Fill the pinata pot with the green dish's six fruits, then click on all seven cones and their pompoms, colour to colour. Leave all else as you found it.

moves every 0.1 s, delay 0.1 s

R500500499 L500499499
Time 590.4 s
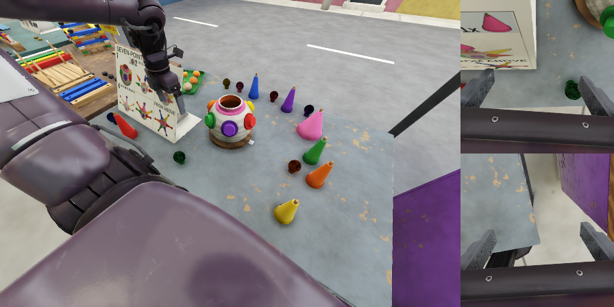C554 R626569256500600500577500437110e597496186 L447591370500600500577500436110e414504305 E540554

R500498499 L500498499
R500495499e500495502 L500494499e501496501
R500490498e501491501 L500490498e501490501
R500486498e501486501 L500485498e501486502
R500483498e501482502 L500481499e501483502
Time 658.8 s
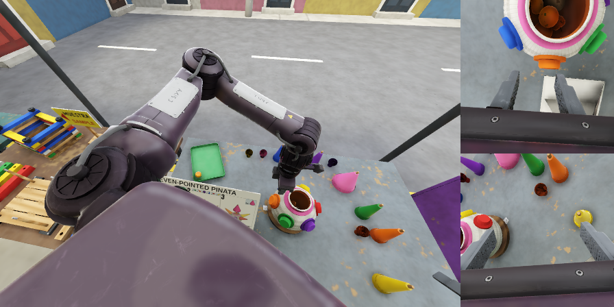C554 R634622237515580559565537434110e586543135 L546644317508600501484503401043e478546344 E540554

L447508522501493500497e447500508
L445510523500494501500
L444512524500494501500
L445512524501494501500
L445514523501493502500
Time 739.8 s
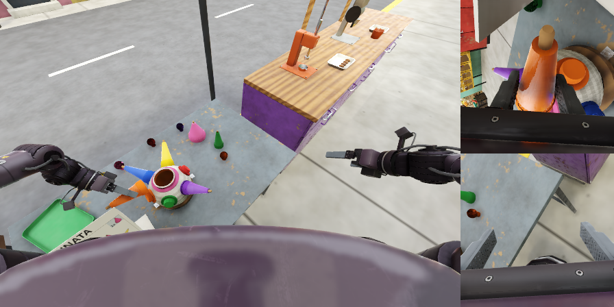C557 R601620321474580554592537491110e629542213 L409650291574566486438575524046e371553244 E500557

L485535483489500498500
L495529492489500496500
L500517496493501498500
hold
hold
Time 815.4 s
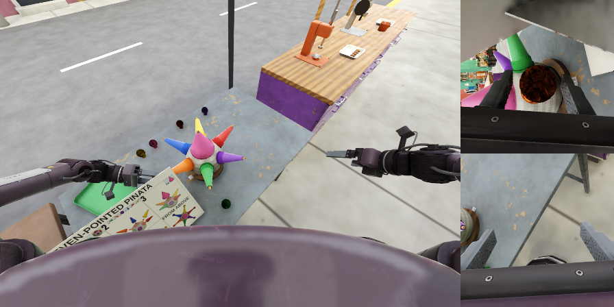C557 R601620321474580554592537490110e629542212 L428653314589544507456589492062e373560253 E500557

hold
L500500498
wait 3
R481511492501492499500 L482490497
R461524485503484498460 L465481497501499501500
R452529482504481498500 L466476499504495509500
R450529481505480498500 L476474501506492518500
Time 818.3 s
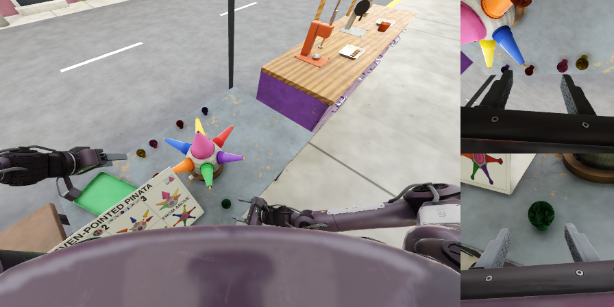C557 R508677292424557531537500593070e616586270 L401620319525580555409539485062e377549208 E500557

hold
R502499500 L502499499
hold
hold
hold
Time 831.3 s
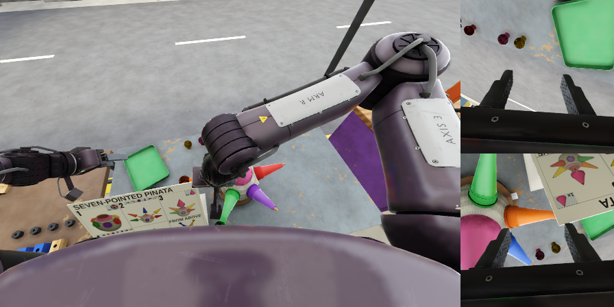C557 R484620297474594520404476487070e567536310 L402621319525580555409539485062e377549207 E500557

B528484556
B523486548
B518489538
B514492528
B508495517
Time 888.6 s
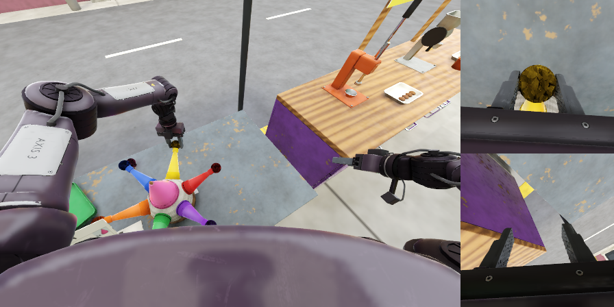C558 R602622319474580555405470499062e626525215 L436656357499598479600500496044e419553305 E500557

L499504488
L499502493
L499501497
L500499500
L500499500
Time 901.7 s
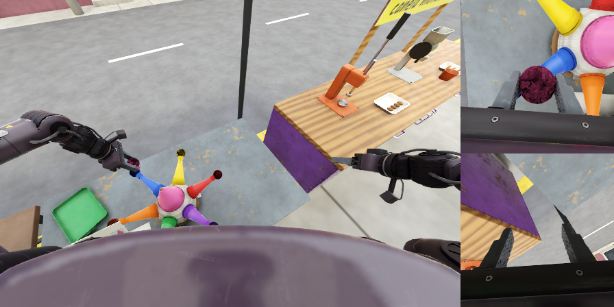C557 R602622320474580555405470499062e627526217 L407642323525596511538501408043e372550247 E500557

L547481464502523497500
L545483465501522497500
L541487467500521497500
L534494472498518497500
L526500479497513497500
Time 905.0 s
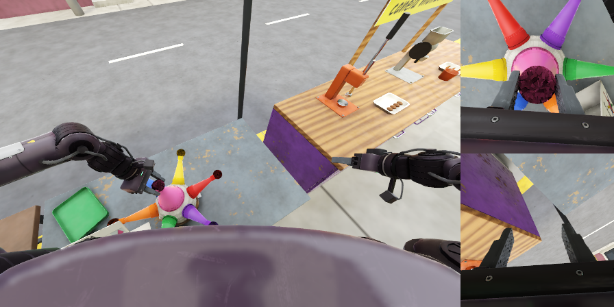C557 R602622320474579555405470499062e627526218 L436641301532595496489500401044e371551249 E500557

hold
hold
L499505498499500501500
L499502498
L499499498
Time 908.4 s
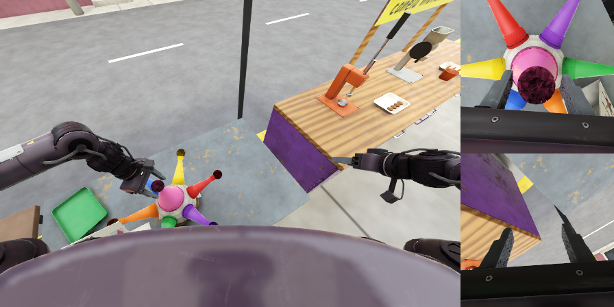C557 R602622320474579555405470499062e627526217 L436641301531595496489499401062e372556246 E500557

Le501507499
hold
Le501510498
hold
Le501510498
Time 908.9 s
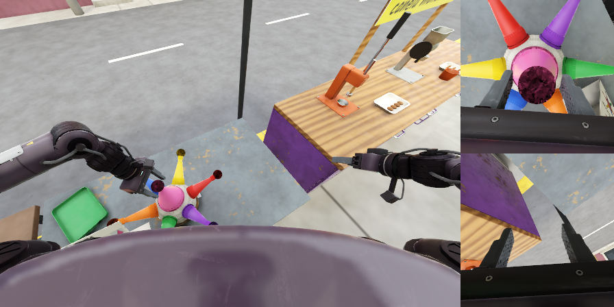C557 R602621320474579555405470499062e627526217 L436641301531595495489499401062e372559245 E500557

Le502514498
Le503516499
Le503516498
L494483500501500500500
L487461501502500500500
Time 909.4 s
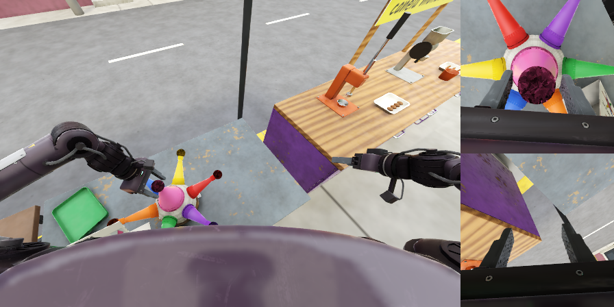C557 R602622320474580555405470499062e627526217 L436640301531595495489499401062e372563244 E500557

L488453502505500500500
L495458501508500499500
L499462500509500498500
L501467498502501499500e506464490
L501474497493500500500e501496509
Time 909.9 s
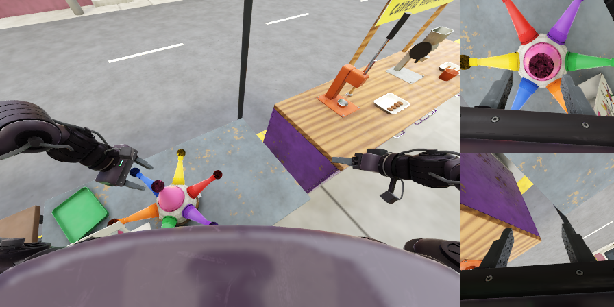C557 R602622320474579555405470499062e627526217 L431617302531595506489510401062e373531236 E500557

L500480497490499500500e503495517
L500489498493500500500e503492512
L500496499e501496506
hold
hold
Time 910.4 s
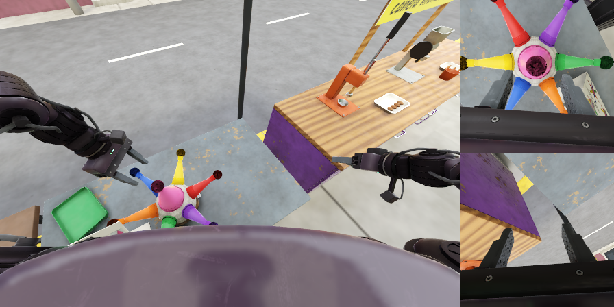C557 R602622320474580555405470499062e627526217 L432610301531595495489499401062e374529240 E500557

hold
L499500498
hold
hold
hold
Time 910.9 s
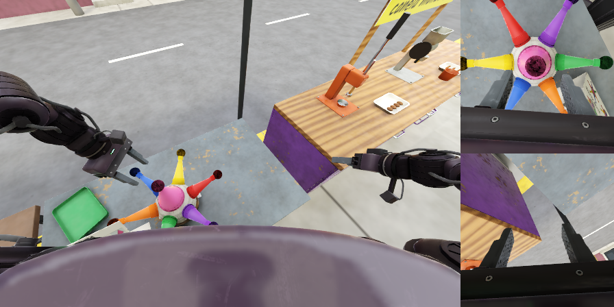C557 R602622320474579555405470499062e627526217 L432610301531595496489499401062e373530241 E500557

hold
hold
hold
hold
hold
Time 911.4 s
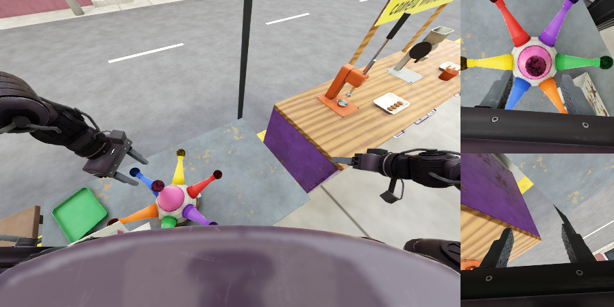C557 R602622320474579555405470499062e627526217 L432610301531595496488499401062e373530241 E500557

hold
hold
hold
hold
hold
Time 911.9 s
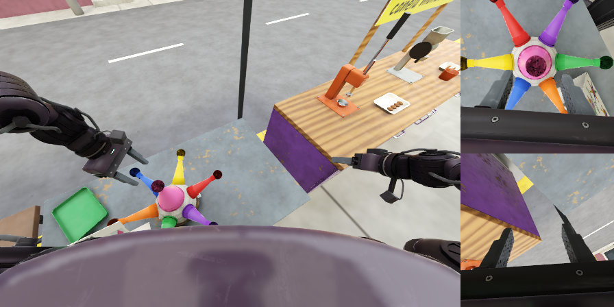C557 R602622320474580555405470499062e627526217 L432610301531595496489499401062e373530241 E500557

done
